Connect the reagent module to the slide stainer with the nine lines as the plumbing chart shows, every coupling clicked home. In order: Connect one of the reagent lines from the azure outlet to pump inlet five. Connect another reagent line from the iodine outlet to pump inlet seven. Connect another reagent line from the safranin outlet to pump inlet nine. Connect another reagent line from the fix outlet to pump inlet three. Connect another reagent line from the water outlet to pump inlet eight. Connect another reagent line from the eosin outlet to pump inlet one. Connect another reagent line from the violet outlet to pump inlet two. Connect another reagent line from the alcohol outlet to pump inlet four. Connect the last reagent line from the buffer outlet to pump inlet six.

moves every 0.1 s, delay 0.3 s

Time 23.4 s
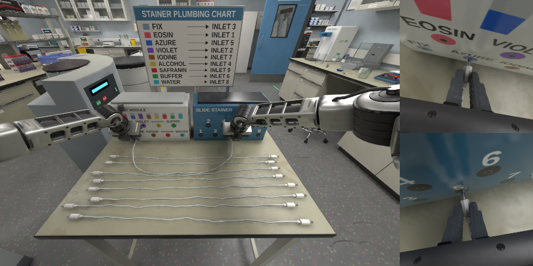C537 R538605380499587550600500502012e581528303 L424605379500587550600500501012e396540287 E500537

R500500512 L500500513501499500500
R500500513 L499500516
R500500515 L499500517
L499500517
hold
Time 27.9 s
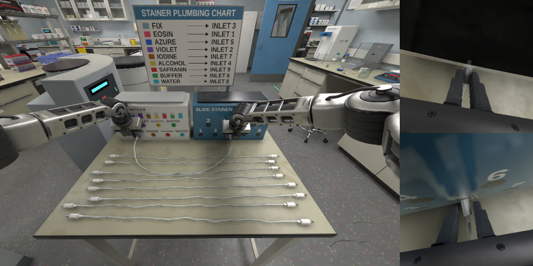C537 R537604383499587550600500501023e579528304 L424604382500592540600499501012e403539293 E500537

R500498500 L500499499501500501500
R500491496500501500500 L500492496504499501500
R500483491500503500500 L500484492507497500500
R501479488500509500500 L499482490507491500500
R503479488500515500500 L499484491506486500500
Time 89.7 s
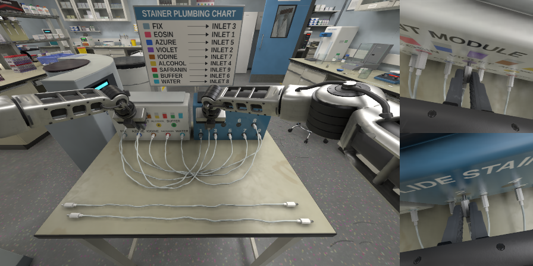C537 R510589382499587549600500502012e563528307 L433590381499587549600500501012e401529292 E500537

hold
R501500511 L500500513
hold
hold
R501500504 L500500505
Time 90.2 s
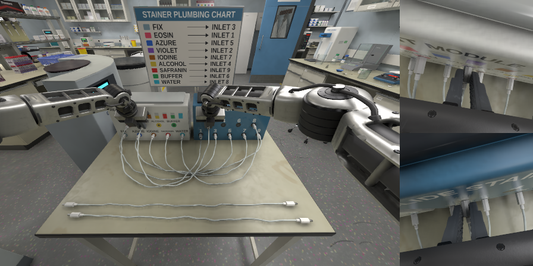C537 R510589385499588548600500502012e559529308 L433590384499588548600500502012e403530294 E500537

R501500499 L500500500
R501500498 L500500498
hold
hold
hold
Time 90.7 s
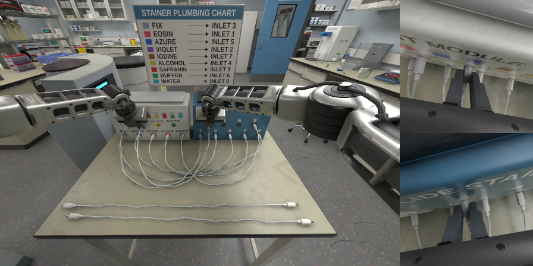C537 R510589383499587550600500502012e562528307 L433590382499587549600500501012e401529291 E500537

hold
R501500498499501499511 L501500499500500500511
hold
R501500499500500500500
R500500500
R500495497500501500500 L499495498
R500486492500502500500 L499486493500499500500
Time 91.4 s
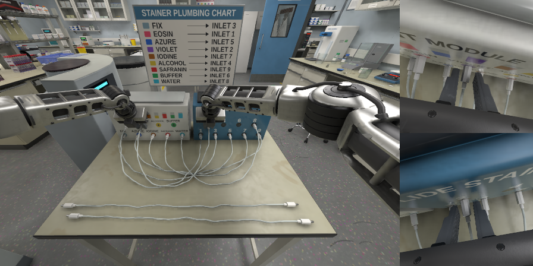C537 R510589383500587549600499501023e562528307 L433590382500587550600500501023e401529291 E500537

R505481484500506500500 L497481485500494500500
R513483475500512500500e516479496 L494482476500487500500
R520488469500517500500 L490488470500483500500
R523493467500519500500 L487493468500482500500
R525498467499519500500 L486498467499481500500
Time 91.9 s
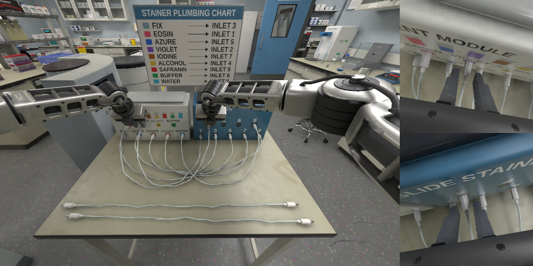C537 R511584379502587550600500497023e565524306 L433585379498586550600500505023e398527289 E500537

R525501467499519500500 L486501467499481500500
R526502467499520500500 L486502467500482500500
R526503468500520500500 L485503467500482500500
R526505468500519499500 L485504468499482500500
R526506468499519499500 L485505468499481500500
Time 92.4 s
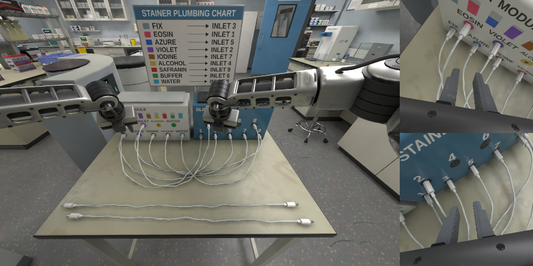C537 R524581362518587546593500464023e575516303 L426581361481587546592500538023e390524281 E500537

R526506468499519500500 L485506468500481500500e492499489
R526507468499519500500 L485507468500482500500
R526508468500520500500 L485508468499482500500
R526509469500520500500 L484509468499482500500
R526509469499519500500 L484509469500481500500
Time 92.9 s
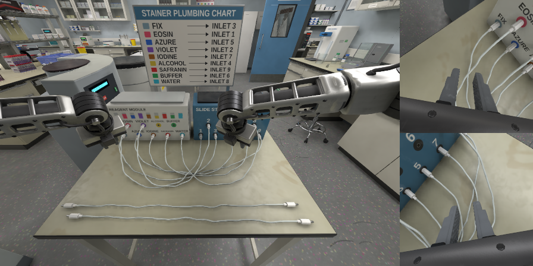C537 R538584345533587537574500433023e584515300 L418584343467586537574499568023e385524274 E500537

R526510469499519500500 L485510470500481500500
R525512470499519499500 L485512470499482500500
R525513470499519499500e516504491 L485513470499482500500
R525514470500519500500 L485514470499482500500
R524515471500518500500 L485515471500482500500
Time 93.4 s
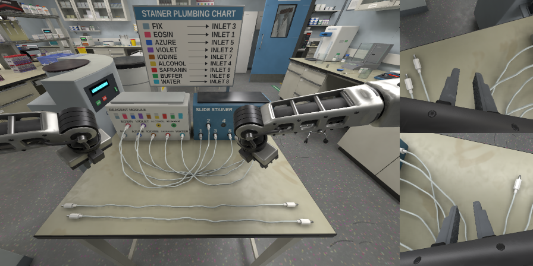C537 R552588328544587523546500411023e594518296 L410589326456587524546499589023e380527267 E500537

R523518473500518500500 L486517473500482500500
R520519476500517500500 L487520476500483500500
R516519481500512500500 L489519481500487500500
R511516487 L492516487
R506511493499501500500 L495511493499498500500
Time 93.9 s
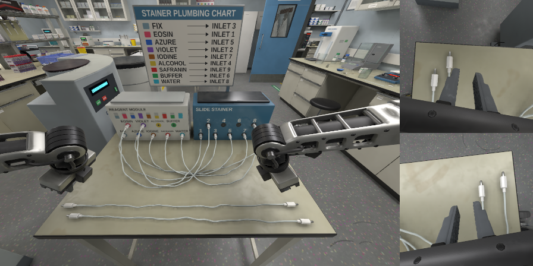C537 R566596312549587506512500401023e603522290 L402596310451587507513499599023e376531260 E500537

R502505497 L498505498
hold
hold
hold
R503505501501500499500 L497505500
